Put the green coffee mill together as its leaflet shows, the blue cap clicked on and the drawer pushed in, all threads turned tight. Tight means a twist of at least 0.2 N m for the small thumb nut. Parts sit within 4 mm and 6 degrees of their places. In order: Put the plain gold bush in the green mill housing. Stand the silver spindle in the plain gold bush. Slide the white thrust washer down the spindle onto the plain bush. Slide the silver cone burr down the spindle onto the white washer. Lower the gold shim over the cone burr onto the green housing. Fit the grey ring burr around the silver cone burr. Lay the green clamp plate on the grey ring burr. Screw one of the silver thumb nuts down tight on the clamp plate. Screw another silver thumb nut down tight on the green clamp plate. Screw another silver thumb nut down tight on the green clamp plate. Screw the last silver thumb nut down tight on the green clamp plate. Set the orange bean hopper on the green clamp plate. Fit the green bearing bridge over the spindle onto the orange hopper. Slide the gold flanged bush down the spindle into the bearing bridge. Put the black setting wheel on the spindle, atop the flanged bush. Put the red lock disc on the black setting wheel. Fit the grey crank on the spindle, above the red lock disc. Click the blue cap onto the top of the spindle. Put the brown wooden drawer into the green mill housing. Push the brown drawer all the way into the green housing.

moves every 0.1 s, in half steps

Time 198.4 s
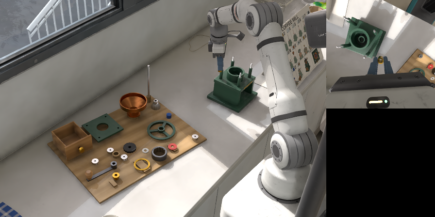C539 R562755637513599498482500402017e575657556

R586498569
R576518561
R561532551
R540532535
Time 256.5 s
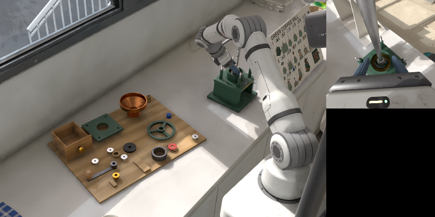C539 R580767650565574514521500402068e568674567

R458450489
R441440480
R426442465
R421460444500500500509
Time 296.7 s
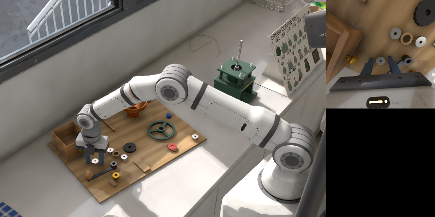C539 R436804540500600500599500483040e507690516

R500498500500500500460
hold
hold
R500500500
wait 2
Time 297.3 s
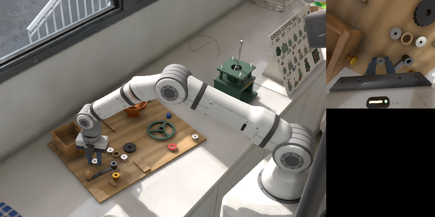C539 R436804541500600500599500483025e507691516

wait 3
R502486501
R504472502
R512448507
R526434516
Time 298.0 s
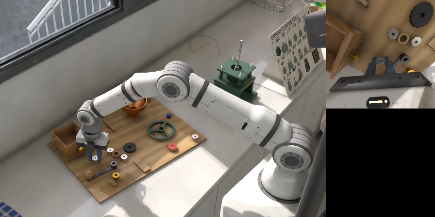C539 R437798541500600500599500483025e509686516

R550434534
R577450548
R591462555
R591464558
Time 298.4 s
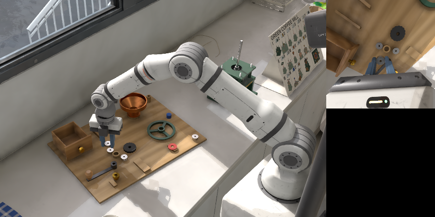C539 R450787550500600500599500483025e518672520

R591464558
R593466559501498498500
R593466559
R591466558
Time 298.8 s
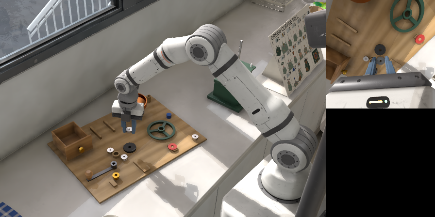C539 R470780563500600500599500484025e530660525

R591466558
R591466558
R591464558500498500500
R591464558
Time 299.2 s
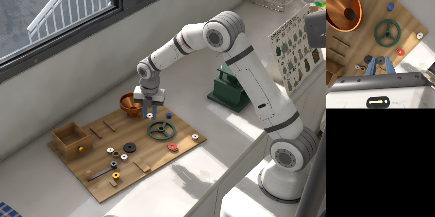C539 R489773575500600500599500484025e543652530

R591466558
R591466558
R591466558501500498500
R593466559
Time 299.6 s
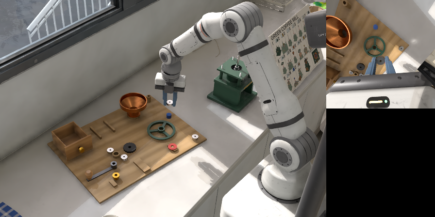C539 R508765587500600500599500485025e555647533

R591466558503498499500
R591466558
R591466558
R591466558
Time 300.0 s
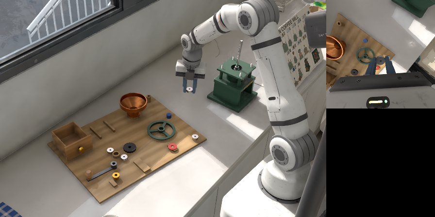C539 R528758599500600501599501486025e566643535

R591466558
R591466558
R591466560500498500500
R591466560
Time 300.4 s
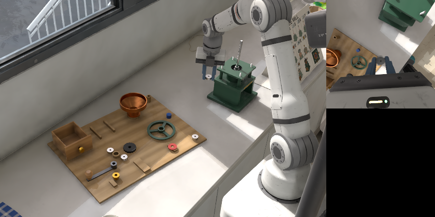C539 R547751612499600501599501486025e576642538

R593466559
R591466558
R591466558
R590472557501500498500
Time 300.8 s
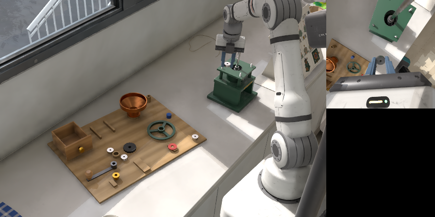C539 R566744624499600501599501487025e584643542

R584498554
R574526549503498499500
R545554531
R518564512
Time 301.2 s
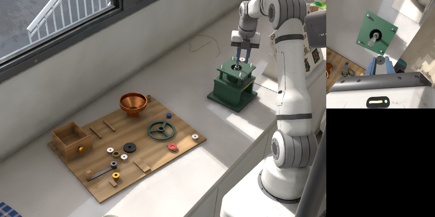C539 R581748634499600502599501487025e590648549

R502554501
R501536498500500500500
R501518498
R500508500
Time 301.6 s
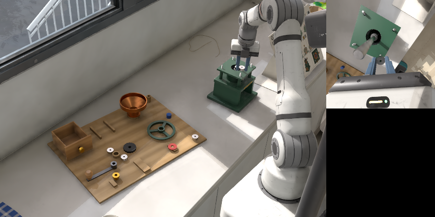C539 R582757634500600502599501487025e590651553

hold
R498500499
hold
hold
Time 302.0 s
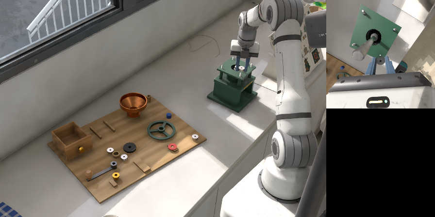C539 R581757634500600502599501487025e590651553

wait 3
R500502500
R501506498
R501510498
R501512498
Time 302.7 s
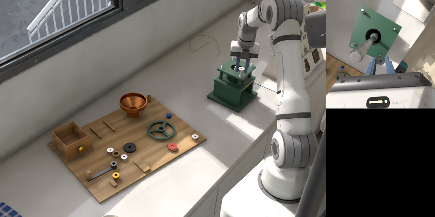C539 R582759634500600502599501487025e590651553

R500512500
R500510500
R500510500
R501512498
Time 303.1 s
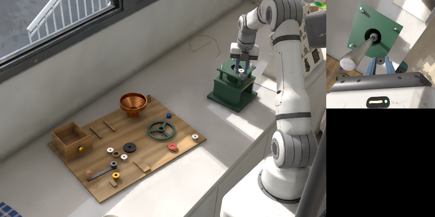C539 R582761634500600502599501487025e589652554

R500512500
R500512500
R500510500
hold
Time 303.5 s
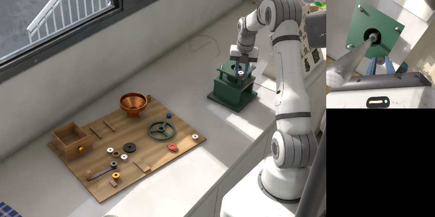C539 R581763634500600502599500487025e589653555

R501504498
hold
hold
R500504500500546500500
R500506500499594502500
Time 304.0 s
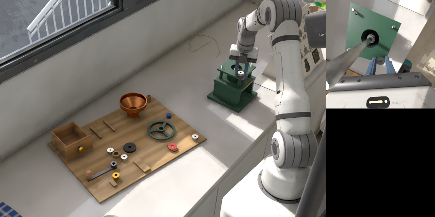C539 R581763634500600502594501467025e589653555

R500506500501614503500
R500506500501616503500
R500504500501616503500
R500504500501616503500
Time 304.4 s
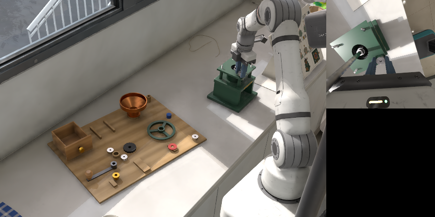C539 R581763634500600502539502408025e589653555

R501504498500616504500
R501504498500616504500
R501504498501618503500
R501504498499618502500
